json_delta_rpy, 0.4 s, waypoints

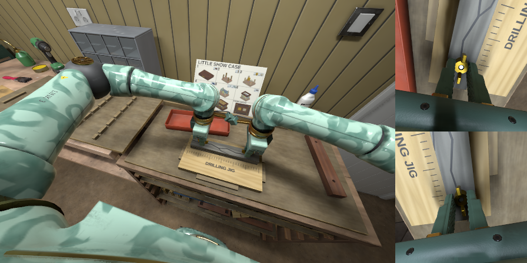R 454 -83 85, 0 0 -100, 100 7 0, 18. L 453 95 86, -1 -1 -100, -100 -2 1, 18. Base. Head 17 50. Camera 142 23 524, 61 19 -77, 29 -96 0

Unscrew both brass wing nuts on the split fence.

{"right": {"position": {"x": -0.3, "y": 0.4, "z": 0.6}, "rotation": {"roll": 0.4, "pitch": 0.0, "yaw": 44.1}, "grip": 0.42}, "left": {"position": {"x": 0.5, "y": -0.2, "z": -0.4}, "rotation": {"roll": 0.5, "pitch": -0.1, "yaw": 44.5}, "grip": 0.42}, "base": {"forward": 0.0, "left": -0.2, "turn_left": 0.0}}
